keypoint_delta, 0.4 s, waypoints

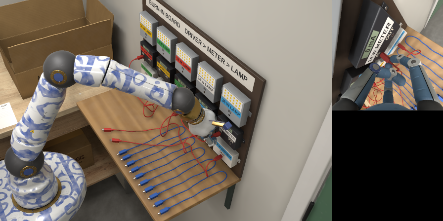R 171 893 840, 46 84 29, -71 54 -45, 21, tips 0 28 100, 10 9 144, -10 9 144. Base. Camera 1053, 1 68 73, 100 -2 0

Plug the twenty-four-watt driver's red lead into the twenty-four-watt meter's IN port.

R503501503510491506490507494t500500499i512505498m491505498 B500500500
